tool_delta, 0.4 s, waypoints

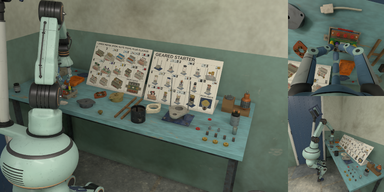R -462 674 1583, -1 100 -6, -71 3 71, 15, tips 0 -15 147, 13 8 147, -14 8 147. Base. Camera 783, 1 44 90, 100 -1 0

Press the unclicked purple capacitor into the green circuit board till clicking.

R501504500500501502485t500508500i492495500m506496500 B500500500
